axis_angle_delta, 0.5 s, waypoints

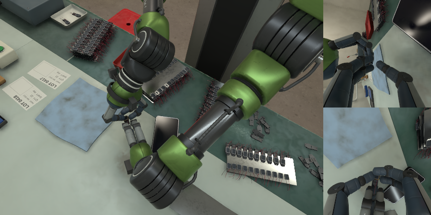R 402 -77 62, 3 -2 -100, -94 35 -3, 1, tips 0 -12 131, 12 0 127, -12 12 130. L 429 -37 65, -54 -76 -37, 21 30 -93, 4, tips 0 6 145, 12 -16 147, -12 -14 146. Camera 637 151 621, -49 -25 -84, -56 82 9

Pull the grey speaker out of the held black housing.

right position: 0.2 0.2 0.1; rotation: 0.64 -0.73 0.25 0.2; gripper: 0.0; thumb: 0.0 1.2 -0.8; index: 0.0 -0.2 -0.1; middle: 0.0 -1.1 -0.4
left position: -0.2 -0.3 -0.1; rotation: -0.57 0.81 -0.13 0.3; gripper: 0.7; thumb: 0.0 0.0 0.0; index: 0.0 0.0 0.0; middle: 0.0 -0.6 0.3
